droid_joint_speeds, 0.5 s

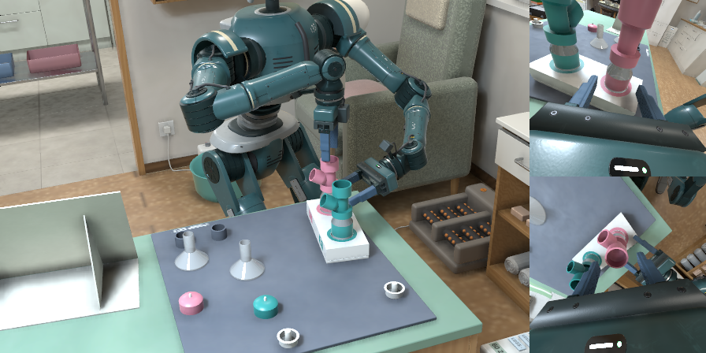R joints 90 48 -78 114 -85 102 -142, 407 -184 990, 0 -1 -100, -48 88 -1, 66. L joints 56 13 -78 70 -47 52 -87, 422 -146 858, -31 -91 -28, -95 32 0, 69. Torso joints 360. Base. Camera 1396 -1237 1673, -68 58 -46, 67 74 -6

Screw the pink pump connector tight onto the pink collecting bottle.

[-0.10, 0.04, -0.04, 0.02, -0.10, -0.09, -0.03, 0.49, -0.01, -0.08, -0.02, -0.03, -0.03, -0.06, 0.03, 0.44, 0.000, 0.000, 0.000, 0.000]
